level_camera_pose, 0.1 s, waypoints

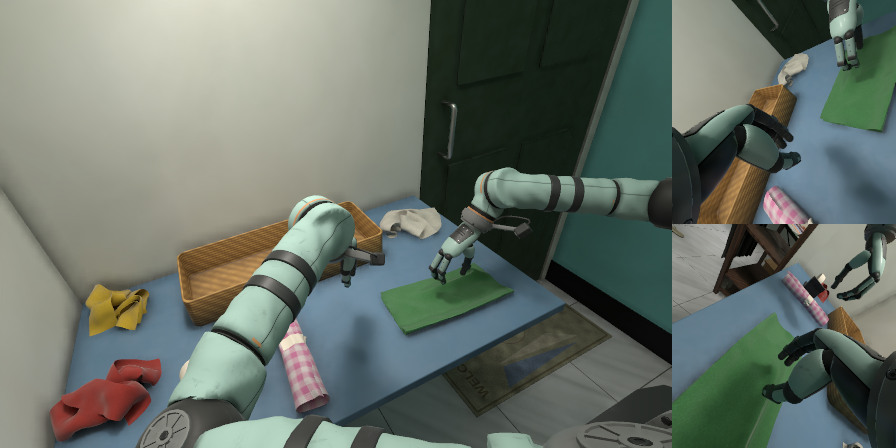R 208 533 567, 0 100 -1, -94 0 -35, 40, tips 12 13 104, 18 66 105, 3 66 105. L -14 449 490, 0 100 -1, -17 -1 -98, 16, tips 13 -25 104, 18 -54 105, 3 -54 105. Base. Camera 1370, -5 56 83, 100 8 0
R552633392500600499406500465040t500500500i500500500m500500500 L497612373500600499483499402016t500500500i500500500m500500500 B500500500

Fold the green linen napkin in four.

R549637390500600500406500465040 Lm500499500
